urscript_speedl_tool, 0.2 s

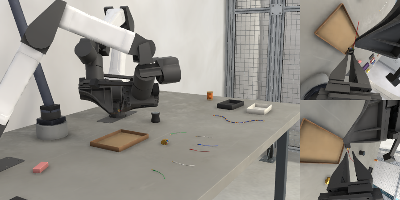R -86 237 1045, -15 65 74, -11 -76 65, 14. L -126 245 1053, 9 80 -60, 10 -60 -79, 10. Camera 340, 0 20 98, 100 2 0

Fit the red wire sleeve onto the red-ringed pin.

speedl(in_tool([-0.005, 0.002, -0.025, 0.00, 0.01, -0.01]), a=5) # right
rq_move(199) # right
speedl(in_tool([0.000, 0.000, 0.000, 0.00, 0.00, 0.00]), a=5) # left
rq_move(255) # left
